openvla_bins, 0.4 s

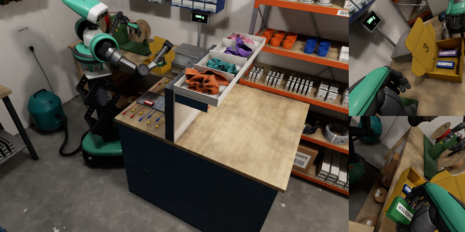R -109 -454 2145, 12 69 71, -73 -43 54, 41, tips 15 17 124, 21 74 125, 4 74 125, -13 73 122, -28 71 110. L -351 -723 2287, 6 77 64, -99 12 -5, 35, tips 15 -22 124, 21 -71 126, 4 -72 125, -12 -72 121, -27 -74 109. Base. Camera 1982, 1 -78 -63

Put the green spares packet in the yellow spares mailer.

114 92 180 127 122 123 71 128 128 128 128 128 128 128 128 128 128 128 128 128 128 128 128 128 128 128 128 128 93 128 128 128 128 128 128 128 128 128 128 128 128 128 128 128 128 128 128
